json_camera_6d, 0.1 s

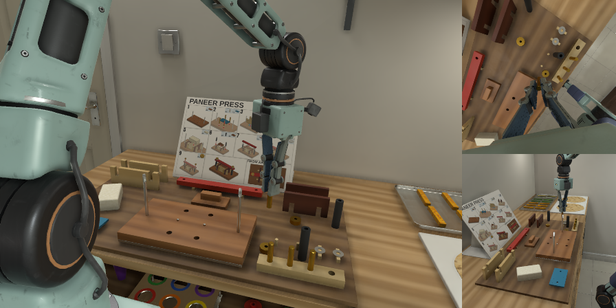R 88 68 665, -3 94 35, 50 32 -81, 10. Base. Camera 466, 3 -94 -35
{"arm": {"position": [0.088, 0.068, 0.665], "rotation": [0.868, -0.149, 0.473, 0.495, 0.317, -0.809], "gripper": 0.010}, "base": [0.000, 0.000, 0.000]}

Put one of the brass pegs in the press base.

{"arm": {"position": [0.042, 0.054, 0.698], "rotation": [0.868, -0.146, 0.475, 0.496, 0.325, -0.806], "gripper": 0.000}, "base": [0.000, 0.000, 0.000]}
